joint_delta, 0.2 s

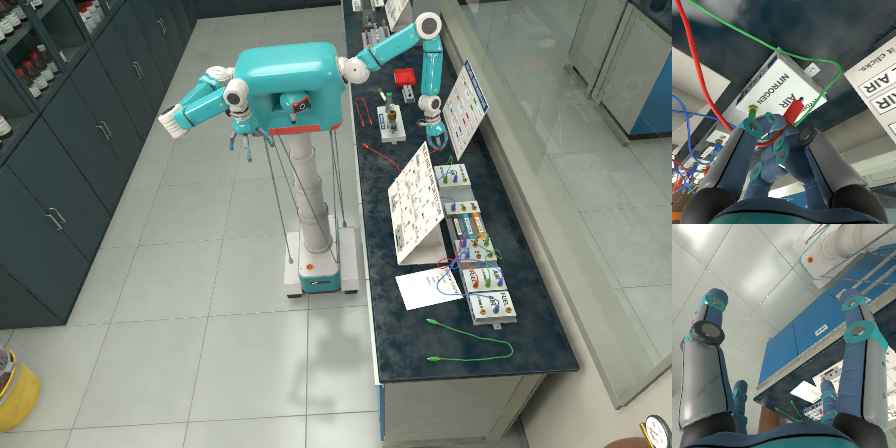R joints 86 40 -46 103 99 -115 -8, 401 -120 1290, 0 0 -100, 0 100 0, 126, tips 0 -73 123, 72 0 123, 0 72 123, -72 0 123. L joints 35 124 -103 126 35 -22 53, 141 622 1001, 18 25 -95, -98 6 -17, 0, tips 0 -18 96, 8 0 124, 0 17 68, -8 0 124. Torso joints 615. Base. Camera 1650 225 2226, -67 -4 -74, 3 100 -8

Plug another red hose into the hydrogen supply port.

Rt500500500 L499523500442508637491500t500494489i489500494m500501511r510500495
